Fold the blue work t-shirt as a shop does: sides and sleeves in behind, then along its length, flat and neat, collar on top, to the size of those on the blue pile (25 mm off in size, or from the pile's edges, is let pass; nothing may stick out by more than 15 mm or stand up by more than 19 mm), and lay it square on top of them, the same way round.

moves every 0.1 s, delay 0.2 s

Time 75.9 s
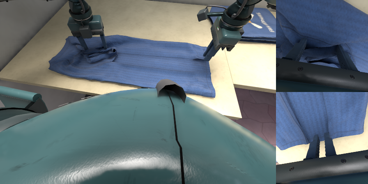C562 R566584331499600500518500598014e613516274 L451591349500600500599500512073e392521305 E512562

L500500498499500500503
hold
hold
L501500500500500500497
hold
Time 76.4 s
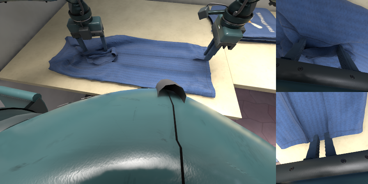C562 R566583331499600500518500598014e613515273 L451591347500600500599500512076e392521305 E512562

hold
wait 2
R498500500 L500499500
R496500500500500500503 L499497500500500500497
R494499500500499500500 L499493501500500500496
R491498500500499501500 L500489501500500500504
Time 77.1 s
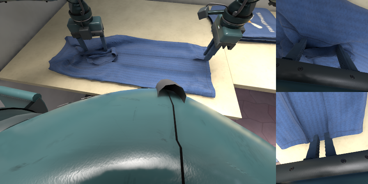C562 R565583331500600500518500598014e613515274 L451591347500600500599500512073e392521305 E512562

R487497500501499502500 L500487501
R484496500501499502503 L500485501500500500496
R481496499500498502500e493495506 L500485501
R478495500500498503503 L500487501500500500497
R476494500500498503500 L500490500500498500500
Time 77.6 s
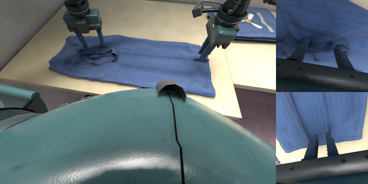C562 R559582331497600500516500599020e611515275 L451585348500600500599500512062e391520304 E512562

R476495500500497503500 L500492500500494500500
R475495499500497503500 L501493499500490500500
R475494499501498503505 L502493499500486500496
R475494499501498503500 L503494497500485501500
R475495500500498504503 L503495496500485501500
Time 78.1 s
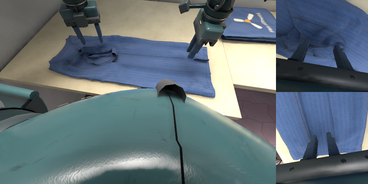C562 R546579331492600500511501599027e606514280 L451580348500600500597500523055e391518303 E512562

R475495500500498504500 L504495496500485500500
R475494499500497503500 L505495495500485500497e502493499
R475494499500497503500e487495508 L506495494500484500500
R475494500501498503505 L506495493500484500500
R475495500501498503500 L507496492500485500500
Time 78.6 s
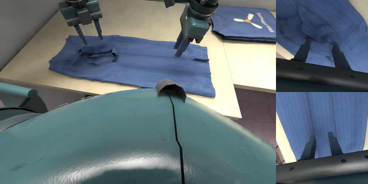C562 R532576330486599500507501600031e601513284 L454577345499600500587500549052e392515303 E512562

R475495499500498503503 L508497492500485500497
R475495499500498503500 L509497491500485500500
R475494499501497504500 L509497490500485500500
R476494499 L509497489500485500500
R477495500500498503504 L510497489499485500496
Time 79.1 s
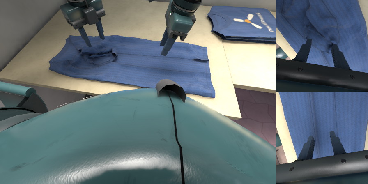C562 R519573330481598500503500600039e594512289 L458575341500600500569500572049e393513303 E512562

R479495500500498503500 L511498488499485500500
R483496500500498503500 L511499488500485500500
R486497500 L510499489500487500500
R489497500500499501500 L508499491500489500500
R493498500500499501500 L506500494500492500500
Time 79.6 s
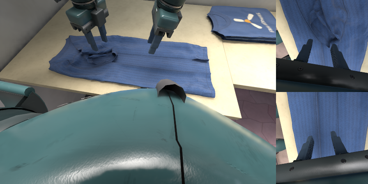C562 R508570330476597500499500600043e587512292 L463574335500600500547500588045e395511304 E512562

R496499500 L503500496500495500500
hold
hold
L500500500
hold
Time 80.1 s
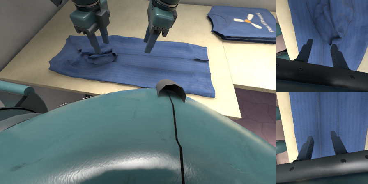C562 R505570329475597499498500600043e585512293 L465574333500600500537500593045e397510305 E512562

B501500501
B504502511
B510504527
B517507545
B522509556
B523509560
B520508554
